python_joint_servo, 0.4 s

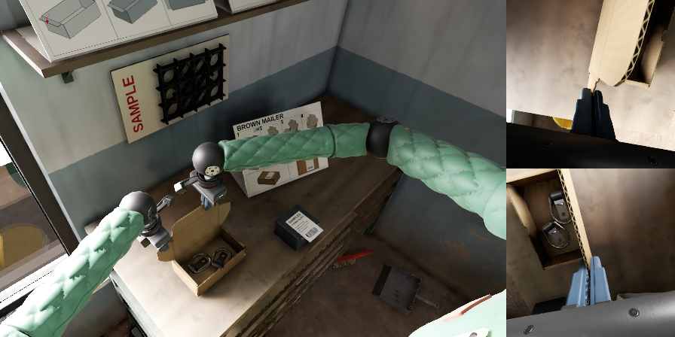R joints 68 25 -83 96 64 -86 -29, 780 28 225, 10 1 -99, 98 16 10, 2. L joints 60 46 -79 100 74 -73 -28, 757 188 165, 1 -21 -98, -99 -16 2, 2. Torso joints 917. Base. Camera 199 343 1026, 55 -46 -69, -59 -81 7
right.servo_j([1.186, 0.430, -1.454, 1.668, 1.122, -1.503, -0.508])
right.gripper.move(0.002)
left.servo_j([1.051, 0.804, -1.384, 1.752, 1.294, -1.267, -0.496])
left.gripper.move(0.002)
torso.move(0.917)
base.move(0.000, 0.000, 0.000)

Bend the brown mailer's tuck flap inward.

right.servo_j([1.127, 0.524, -1.549, 1.913, 0.530, -1.331, -0.237])
right.gripper.move(0.000)
left.servo_j([1.051, 0.804, -1.383, 1.751, 1.294, -1.265, -0.496])
left.gripper.move(0.000)
torso.move(0.916)
base.move(0.000, 0.000, 0.001)
